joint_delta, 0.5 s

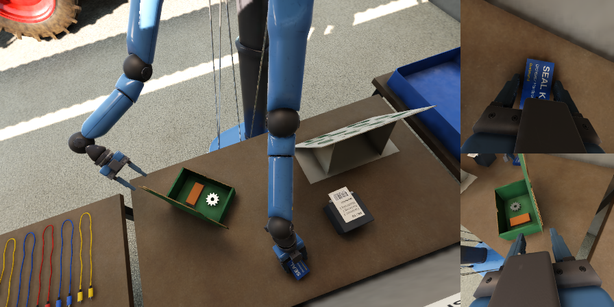R joints 2 35 50 48 -89 -96, 630 -65 988, -2 75 -67, 100 2 0, 52. L joints 30 27 40 -25 -45 51, 542 555 821, 20 46 -86, 91 -41 0, 70. Torso joints 811. Base. Camera 617 442 1717, -32 -33 -89, -55 83 -11

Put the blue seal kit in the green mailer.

L500502495499502502492 B500500500
